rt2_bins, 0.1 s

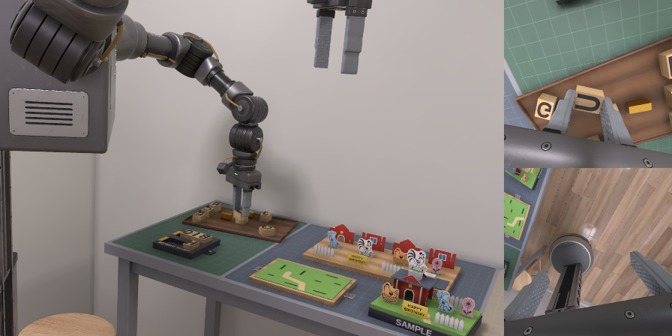R 449 -317 519, 0 0 -100, 0 -100 0, 110. L 476 414 65, 0 0 -100, -40 92 0, 35. Base. Camera 174 -1099 548, 20 95 -23, 98 -19 7

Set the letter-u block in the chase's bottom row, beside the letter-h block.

0 128 128 128 128 128 128 0 119 121 129 126 128 154 198 128 128 128
